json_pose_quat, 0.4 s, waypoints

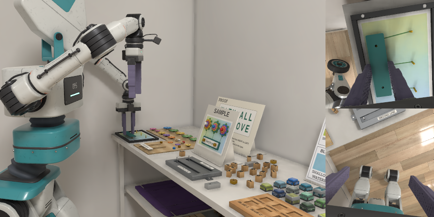R 371 31 304, 0 0 -100, 0 -100 0, 128. L 243 591 25, 0 0 -100, 86 50 0, 35. Base. Camera 583 -1291 448, -8 99 -15, 100 8 0
{"right": {"position": [0.371, 0.031, 0.304], "rotation": [0.001, -1.000, 0.000, 0.000], "gripper": 0.128}, "left": {"position": [0.243, 0.591, 0.025], "rotation": [0.000, 0.499, 0.867, 0.000], "gripper": 0.035}, "base": [0.000, 0.000, 0.000]}

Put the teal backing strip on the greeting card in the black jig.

{"left": {"position": [0.245, 0.589, 0.022], "rotation": [0.003, 0.499, 0.867, 0.002], "gripper": 0.030}}
